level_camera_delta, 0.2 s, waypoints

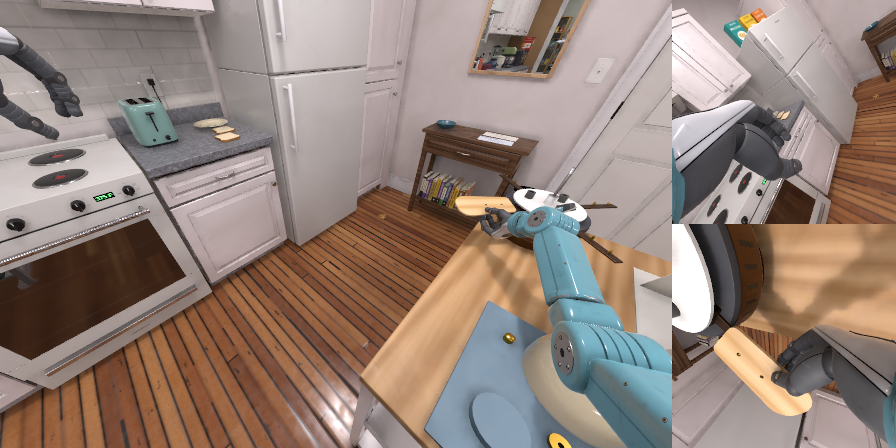R 477 416 573, -8 2 100, 9 100 -1, 0, tips 17 41 122, 22 55 124, 5 55 123. L -387 81 334, -1 94 34, 5 34 -94, 33, tips 15 -23 124, 21 -71 125, 4 -71 125. Base. Head 0 39. Camera 544, 0 63 78, 100 0 0

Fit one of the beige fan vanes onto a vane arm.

R500504500500500500500t502516493i498491496m500493496 L500500500500500500499t500501500i500500500m500500500 B500500500 E500500
